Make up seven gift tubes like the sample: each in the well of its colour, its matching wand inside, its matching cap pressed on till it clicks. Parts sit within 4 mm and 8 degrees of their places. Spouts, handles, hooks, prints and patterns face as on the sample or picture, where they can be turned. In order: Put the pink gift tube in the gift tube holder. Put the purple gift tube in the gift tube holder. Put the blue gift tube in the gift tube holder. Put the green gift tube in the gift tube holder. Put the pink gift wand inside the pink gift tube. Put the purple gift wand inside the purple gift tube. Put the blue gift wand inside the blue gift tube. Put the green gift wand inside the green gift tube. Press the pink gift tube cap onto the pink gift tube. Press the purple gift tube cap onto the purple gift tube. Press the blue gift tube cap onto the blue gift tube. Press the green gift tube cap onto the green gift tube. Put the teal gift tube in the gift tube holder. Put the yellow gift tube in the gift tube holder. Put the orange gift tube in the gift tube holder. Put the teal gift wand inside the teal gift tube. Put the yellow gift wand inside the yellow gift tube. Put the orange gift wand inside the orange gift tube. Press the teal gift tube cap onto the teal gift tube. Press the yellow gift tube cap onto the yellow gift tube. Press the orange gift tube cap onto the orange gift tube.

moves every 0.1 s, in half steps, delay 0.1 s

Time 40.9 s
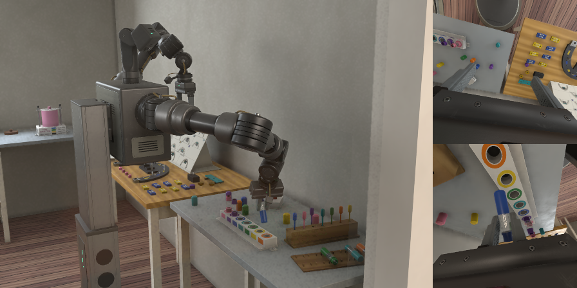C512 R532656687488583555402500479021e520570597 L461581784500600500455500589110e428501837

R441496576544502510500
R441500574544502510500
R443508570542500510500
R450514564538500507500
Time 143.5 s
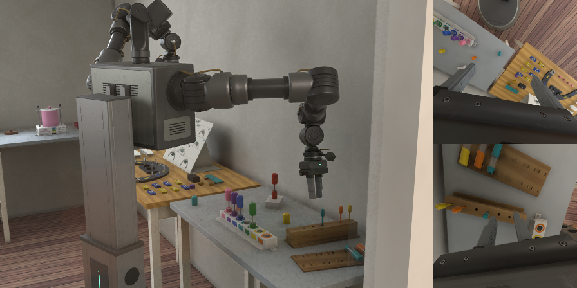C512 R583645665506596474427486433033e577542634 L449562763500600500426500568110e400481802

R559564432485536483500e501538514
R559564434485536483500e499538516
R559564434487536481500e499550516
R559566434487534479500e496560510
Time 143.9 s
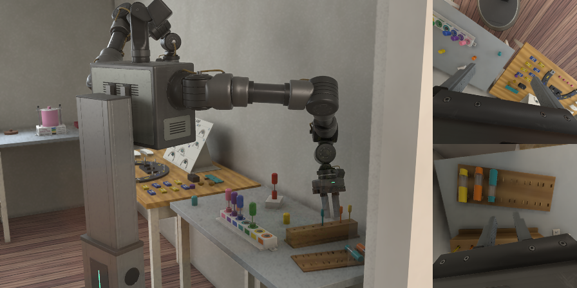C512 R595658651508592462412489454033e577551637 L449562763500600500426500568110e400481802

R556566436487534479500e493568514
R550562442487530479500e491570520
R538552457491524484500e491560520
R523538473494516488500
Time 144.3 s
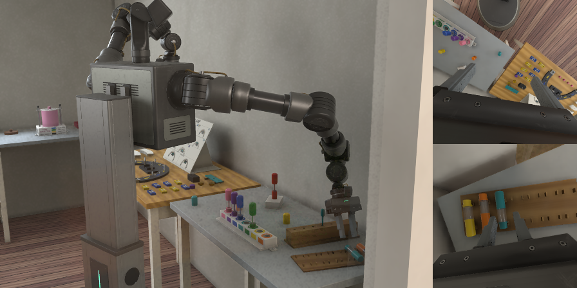C512 R604669641510588453404497473033e576561639 L450562763500600500426500568110e400481802

R510520490498508494500
hold
hold
R500498500
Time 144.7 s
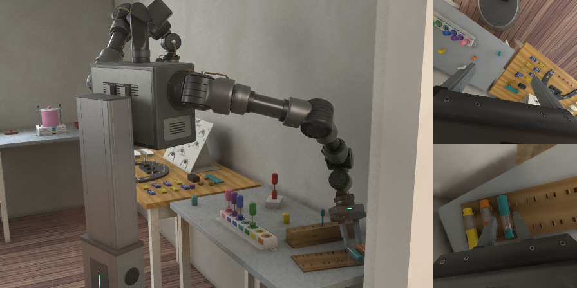C512 R607673638511587451402500478033e575566642 L449562763500600500426500568110e400481802

hold
R500508500
R500526500
R500536500
R500536502
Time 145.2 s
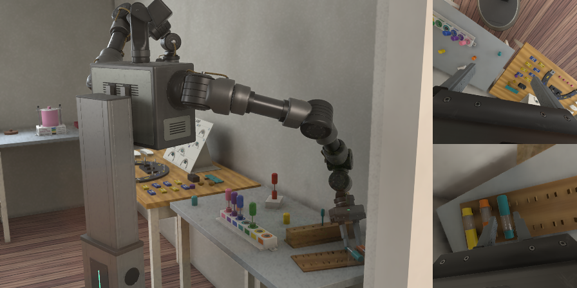C512 R607675638511587451402500478033e574568642 L450562763500600500426500568110e400481802

R500524500
R498512500
hold
hold
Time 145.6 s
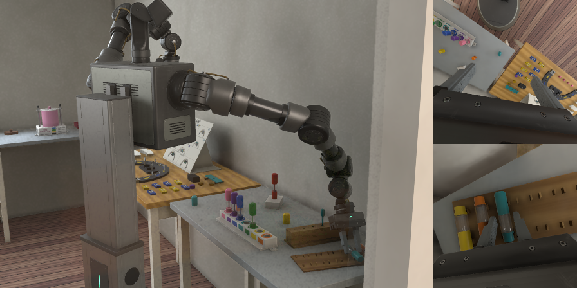C512 R607680638511587451402500478033e573572645 L450562763500600500426500568110e400481802

hold
R500500500500500500487
hold
hold
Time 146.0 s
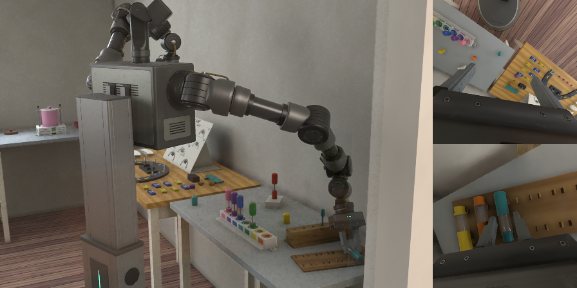C512 R607680638511587452402500478027e573572645 L449562763500600500426500568110e400481802

hold
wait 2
R500482500
R500464500498498502500
R494444502500492512500
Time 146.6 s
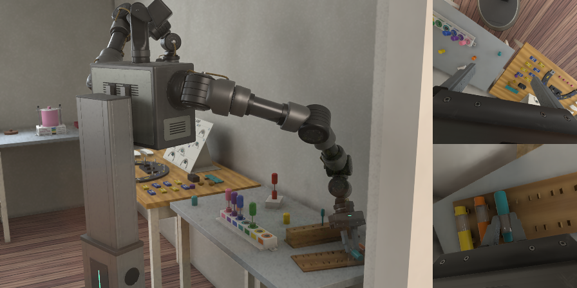C512 R607677638511587451403500477021e574570643 L450562763500600500426500568110e400481802

R482434501499484524500
R468430501499478532500
R456432500499476536500
R446438502501474536500
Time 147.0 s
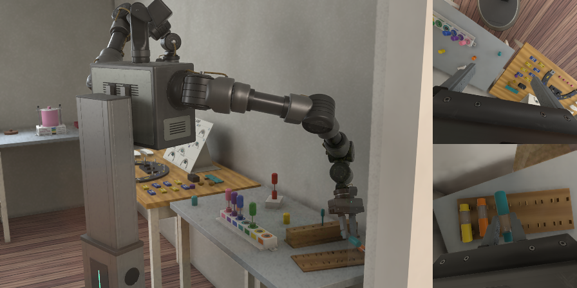C512 R601664639501587452408482465021e576560638 L450562763500600500426500568110e400481802

R440442504501476536500
R434448506503476536500e503460482
R432450505503476536500e504454494
R428454507505476536500e504456496
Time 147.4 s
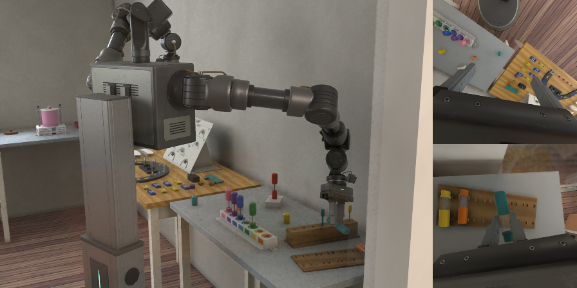C512 R589653640488587452423462449021e576552634 L450561763500600500426500568110e400481802

R428458507505476534500e502464494
R426462509507476534500e502464496
R424464511509478536500e502466498
R423464513509478536500e498476498
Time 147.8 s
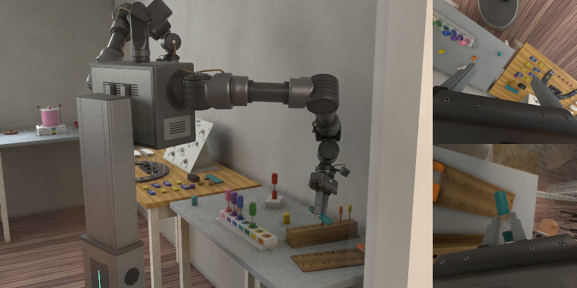C512 R575645641476585453442449436021e577545633 L450562763500600500426500568110e400481802

R421464515509478536500
R421468517511476536500
R423470519513478535500e500484500
R423472519513478535500e502478510
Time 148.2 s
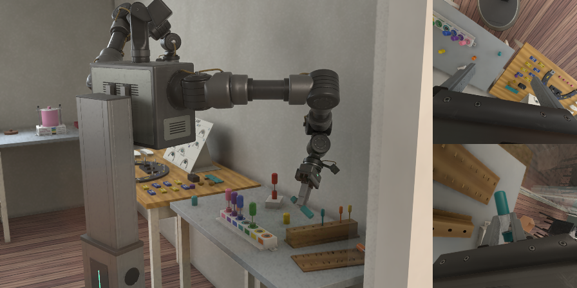C512 R561640644465582454464443426021e576543632 L450562763500600500426500568110e400481802

R423472521513478535500
R421474525515480535500
R423476527515480535500
R423478531517480535500
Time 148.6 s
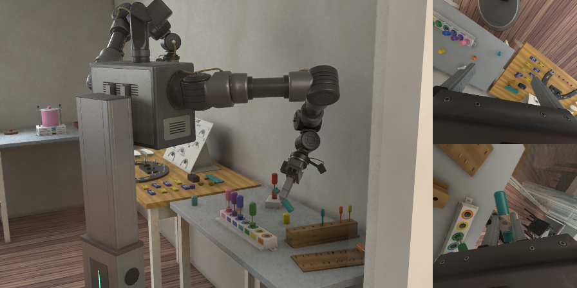C512 R544634649452576455491445417021e577540634 L449562763500600500426500568110e400481802

R425480533517480535500
R426482539519482535500
R428484541519482535500
R432488547521482535500
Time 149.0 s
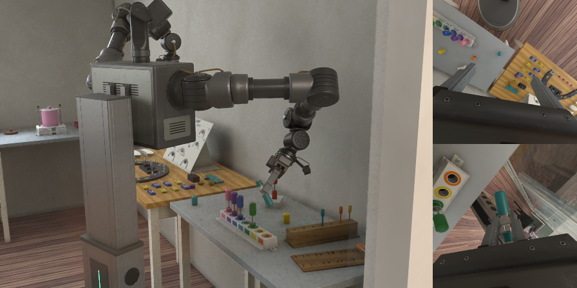C512 R530630656442569457514456411021e577542639 L450562763500600500426500568110e400481802

R436492552521484533500
R442498560523484535500
R450502564523484533500
R461510571523486533500
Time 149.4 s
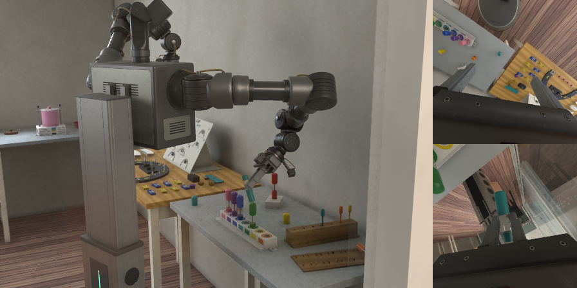C512 R519629665433561458531472409021e577546645 L449562763500600500426500568110e400481802

R471518575523486533500
R485530577523488531500
R497540578521490527500
R513558579513494517500
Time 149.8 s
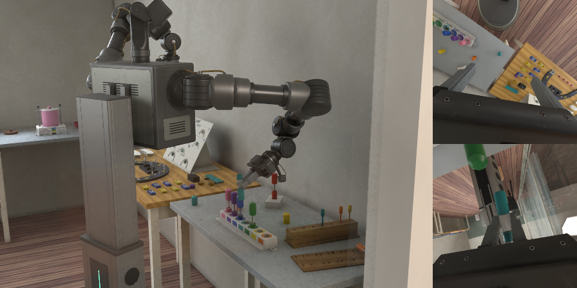C512 R515635682424551460544496410021e575554663 L449562763500600500426500568110e400481802

R523576577506498506500
R528592565
R526598547
R519586527
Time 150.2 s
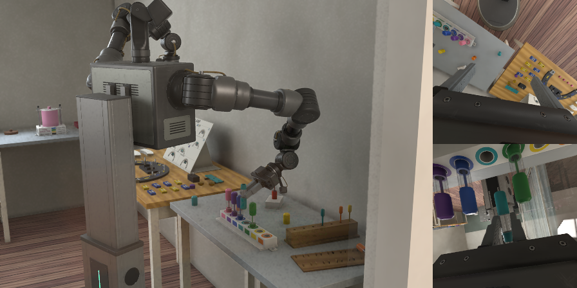C512 R519651695422549461545500411021e567565681 L450562764500600500426500568110e400481802

R510562510
R504532500
hold
hold
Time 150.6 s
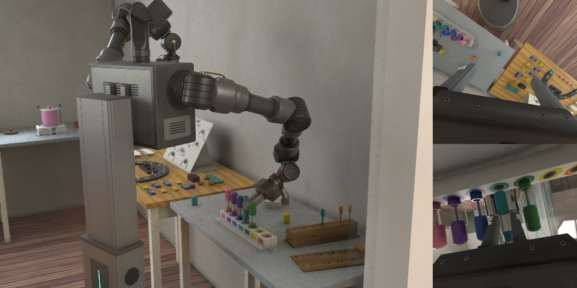C512 R520659696422550461545500411021e563570686 L450562763500600500426500568110e400481802

R500500500
hold
R500504500
R502512500
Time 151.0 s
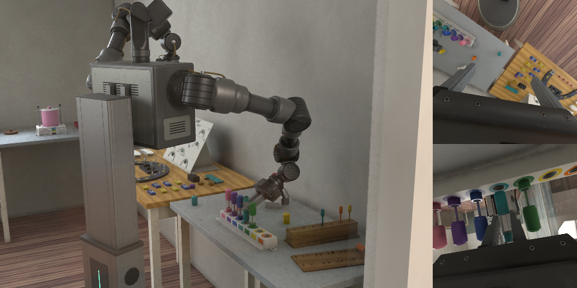C512 R520659696423550461545500411021e563570686 L450562763500600500426500568110e400481802

R502524498498500500500
R502540500
R500544500
R500536500
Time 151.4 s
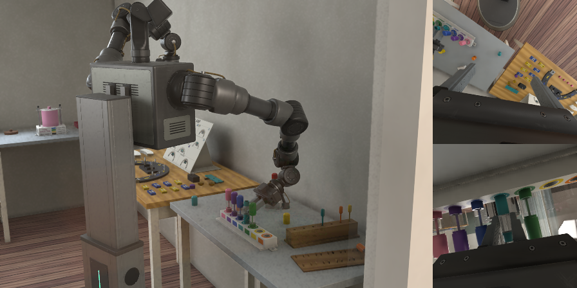C512 R521665696423549460545499411021e561574688 L449562763500600500426500568110e400481802

R500520500
R500510500
hold
R500500500
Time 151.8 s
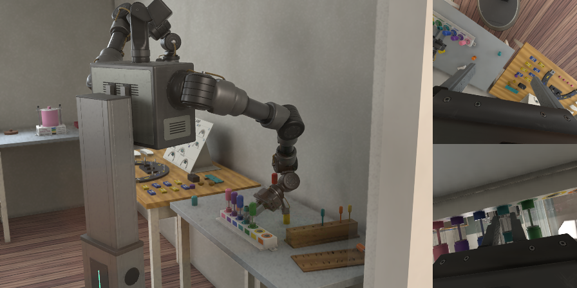C512 R521669696423549460545499411021e558578690 L450562763500600500426500568110e400481802

hold
R500500500500500500511
hold
hold
hold
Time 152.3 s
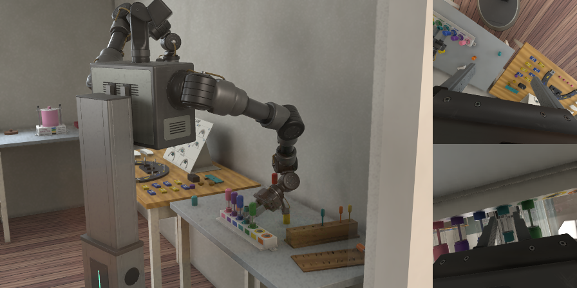C512 R521669696423549460545499411032e558578690 L450562763500600500426500568110e400481802

R502498500
R514492507
R526482513
R533470515496504494500
R536460513493510486500
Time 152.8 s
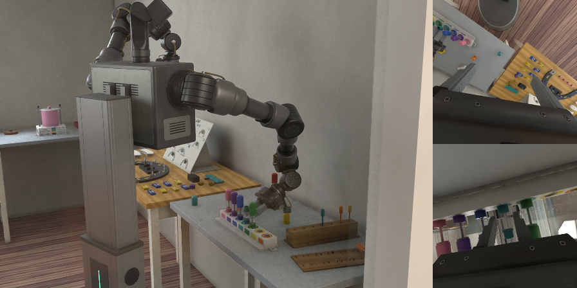C512 R524667698423550460545499411032e558575692 L450562763500600500426500568110e400481802

R546452506489516476500
R554448498485520471500
R562452488485522469500
R565458482485524469500
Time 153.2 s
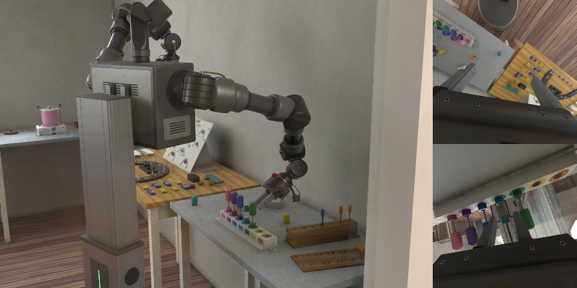C512 R533657699427559465533485407032e566565684 L449562763500600500426500568110e400481802

R569464475485524469500
R571466471485526469500
R571474469487526469500
R571478465489528472500
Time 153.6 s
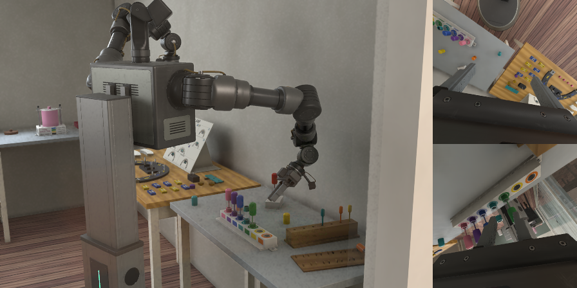C512 R545651695434569469515472405032e571558675 L450562763500600500426500568110e400481802

R571482463491528472500
R572484461491530472500
R572488459491530472500
R572490457491532474500
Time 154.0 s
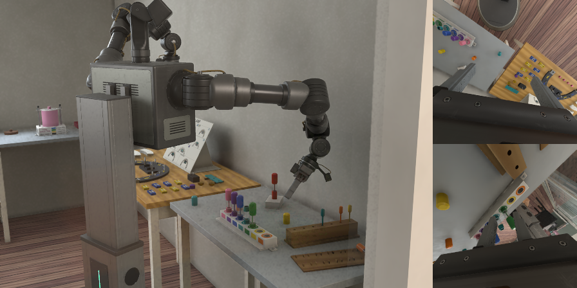C512 R560647688444579476490465407032e575552661 L450562763500600500426500568110e400481802

R570494457493532474500
R572496455493532474500
R572498455495534476500
R572500455497534476500
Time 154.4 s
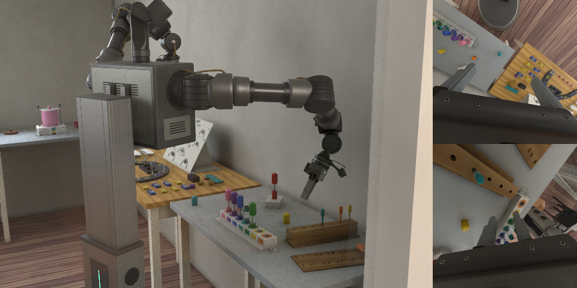C512 R574646679454587483464465413032e577548649 L450562763500600500426500568110e400481802

R570504455497534476500
R570506453499536476500
R570508453499536478500
R570510453501536478500
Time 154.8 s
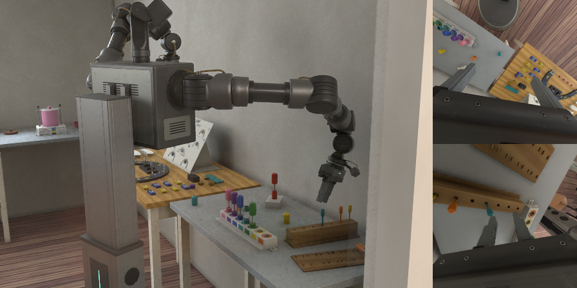C512 R588646670466594491440471426032e577547638 L450562763500600500426500568110e400481802

R570512453503536480500
R568514453503538480500
R568518453505538480500
R568522453505538480500
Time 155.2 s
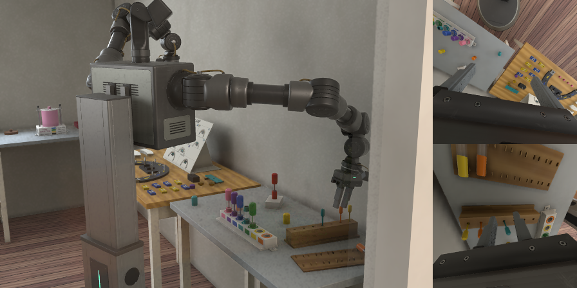C512 R603649660479598500418483446032e575549626 L450562763500600500426500568110e400481802

R566526452507538482500
R566530454507538482500e493516474
R566538452509532484500e497520486
R566550452506526488500e496536508
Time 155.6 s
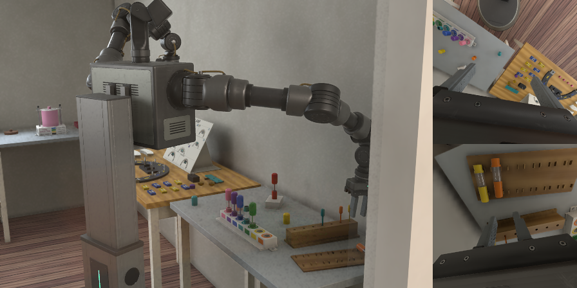C512 R615654652491599508406494466032e574552621 L450562763500600500426500568110e400481802

R560570452504516492500
R550584460
R531576473
R514556491
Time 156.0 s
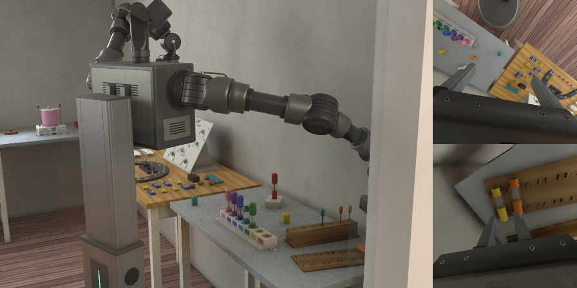C512 R626666642497599512402500478032e574563628 L449561763500600500426500568110e400481802

R504530498
hold
hold
hold
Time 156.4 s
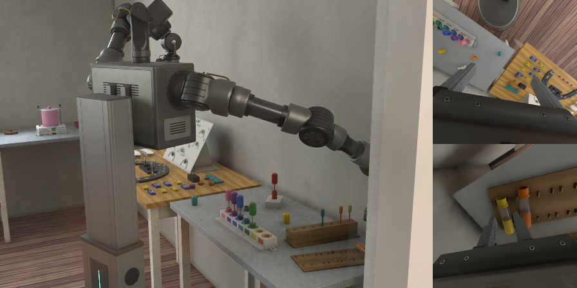C512 R628674641497599512403500478032e573572634 L450562763500600500426500568110e400481802

hold
R500518500
R500534500
R498540500
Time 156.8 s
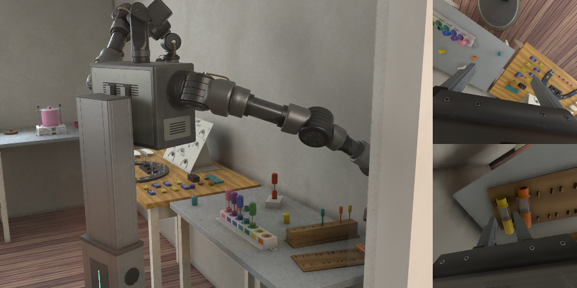C512 R628676641498599512403500477032e572575636 L450562763500600500426500568110e400481802

R500532500
R500518500
hold
hold
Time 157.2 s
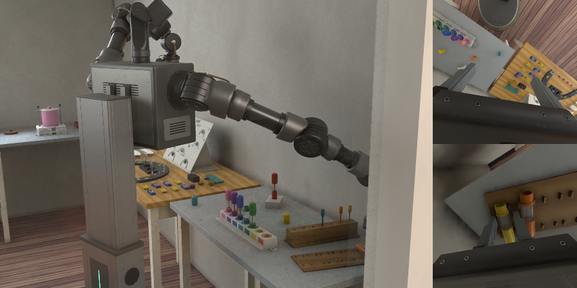C512 R628681641498599512403500477032e569582640 L450562763500600500426500568110e400481802

hold
R500500500500500500487
hold
hold
R498500500
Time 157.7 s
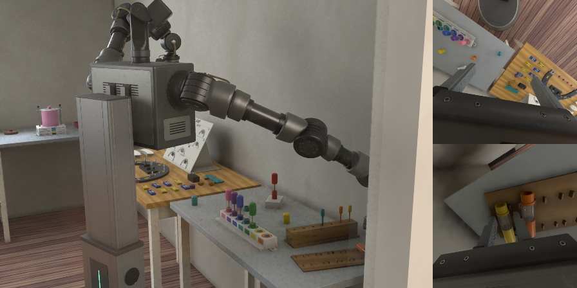C512 R628681641498599512403500477032e569582640 L450562763500600500426500568110e400481802

hold
hold
hold
hold
R500484500
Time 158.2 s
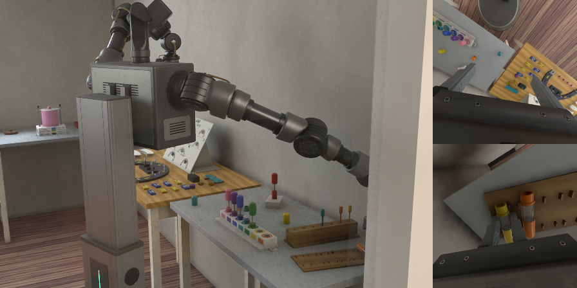C512 R628681641498599512403500477021e570581640 L450562763500600500426500568110e400481802

R500470500502498500500
R492466504504490502500
R480476507506478504500
R472482511510468504500
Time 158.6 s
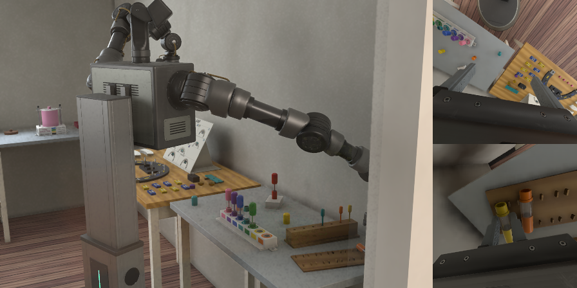C512 R628677641497599513403500475021e572576636 L450562763500600500426500568110e400481802

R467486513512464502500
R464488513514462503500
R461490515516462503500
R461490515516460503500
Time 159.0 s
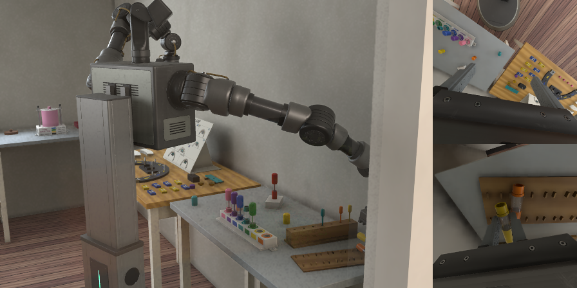C512 R621674644490598519413501451021e573568627 L450562763500600500426500568110e400481802

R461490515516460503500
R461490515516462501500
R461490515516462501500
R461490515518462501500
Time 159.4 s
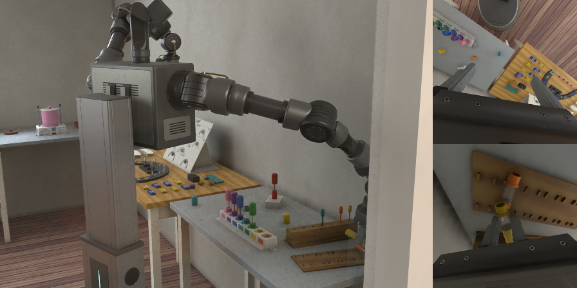C512 R613672647484595526429507430022e572564622 L450562763500600500426500568110e400481802

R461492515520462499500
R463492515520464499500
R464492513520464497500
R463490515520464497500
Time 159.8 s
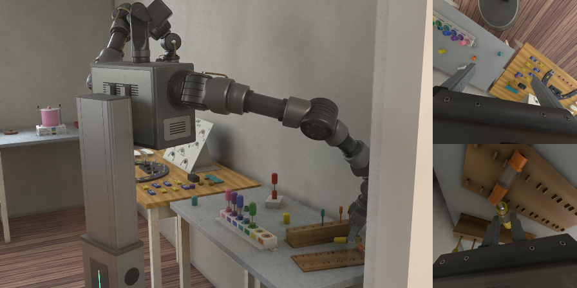C512 R606671650477591533449517416021e572562618 L450562763500600500426500568110e400481802

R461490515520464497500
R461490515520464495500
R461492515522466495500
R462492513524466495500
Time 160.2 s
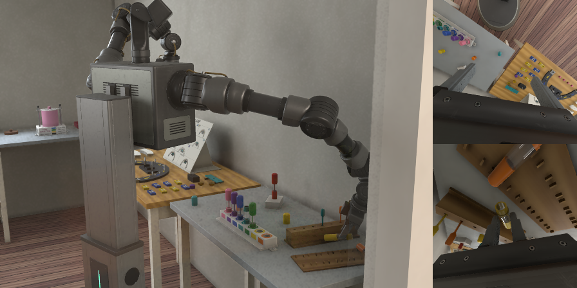C512 R599669652471587539471531409021e571561614 L450562763500600500426500568110e400481802

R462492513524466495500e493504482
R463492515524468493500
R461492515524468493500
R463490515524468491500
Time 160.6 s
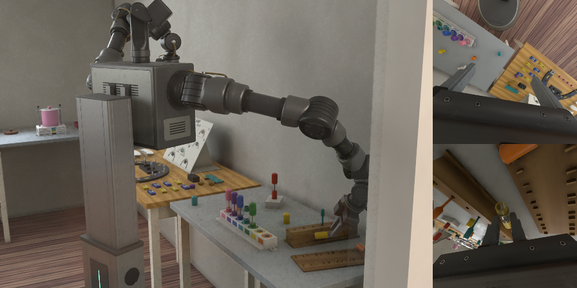C512 R592668655465583544491544411021e570561612 L450562763500600500426500568110e400481802

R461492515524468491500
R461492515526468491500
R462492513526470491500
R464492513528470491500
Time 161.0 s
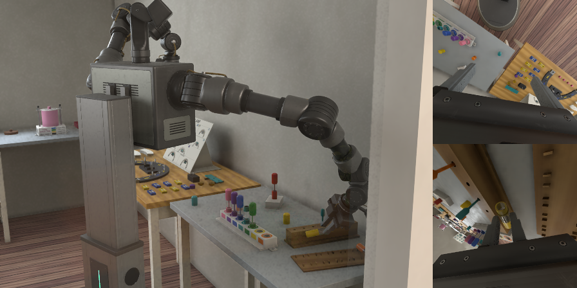C512 R585666657460577550513558420021e569561609 L450562763500600500426500568110e400481802

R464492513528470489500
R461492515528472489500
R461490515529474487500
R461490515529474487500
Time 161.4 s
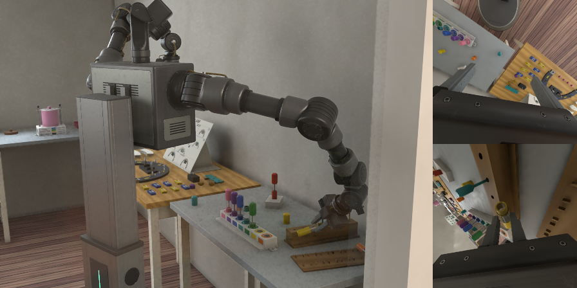C512 R577664660454569556534572439021e568561606 L450562763500600500426500568110e400481802

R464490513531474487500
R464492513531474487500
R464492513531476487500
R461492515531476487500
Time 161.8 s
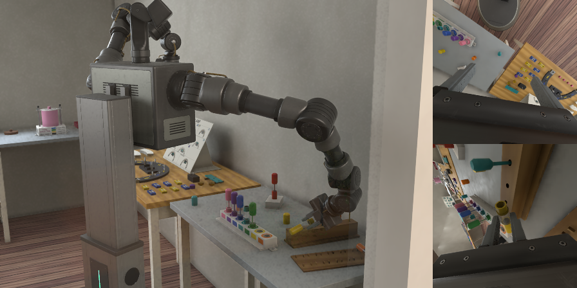C512 R570663663449562560550578462021e567562605 L449562763500600500426500568110e400481802

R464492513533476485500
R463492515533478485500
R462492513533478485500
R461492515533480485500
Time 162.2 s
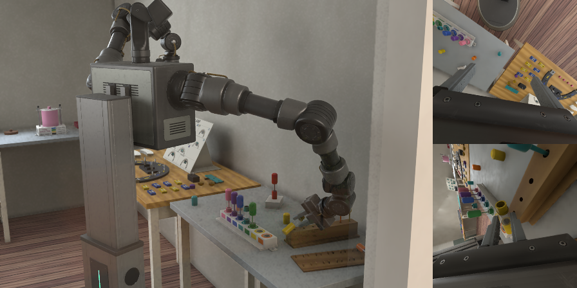C512 R563661665446554564560578484021e566563604 L450562763500600500426500568110e400481802

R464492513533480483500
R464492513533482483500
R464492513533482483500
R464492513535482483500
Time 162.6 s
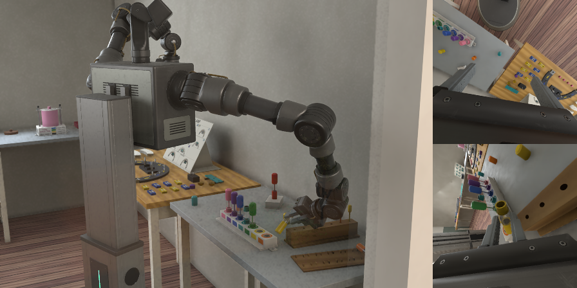C512 R555660668442545568570571513021e566566604 L450562763500600500426500568110e400481802

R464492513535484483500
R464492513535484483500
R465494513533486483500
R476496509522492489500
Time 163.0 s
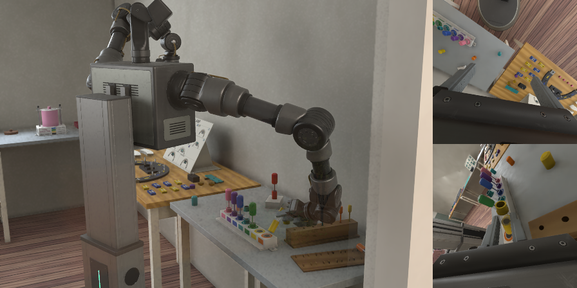C512 R549659670439537570574559534021e565568604 L450562763500600500426500568110e400481802

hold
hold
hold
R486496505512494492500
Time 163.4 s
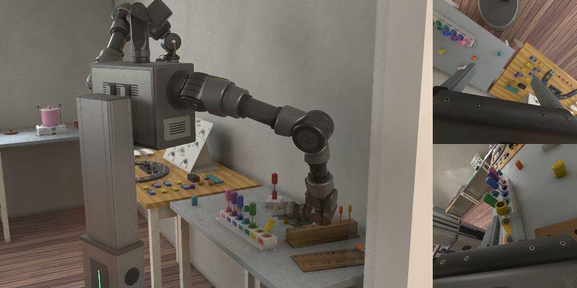C512 R546658671438533571575551542021e565570605 L450562763500600500426500568110e400481802

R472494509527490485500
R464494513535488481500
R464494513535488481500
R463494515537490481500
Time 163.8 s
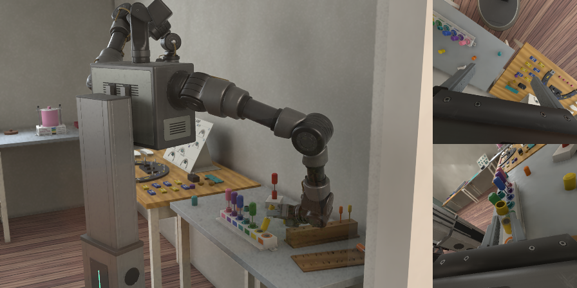C512 R540657673436525573576533556021e564573606 L450562763500600500426500568110e400481802

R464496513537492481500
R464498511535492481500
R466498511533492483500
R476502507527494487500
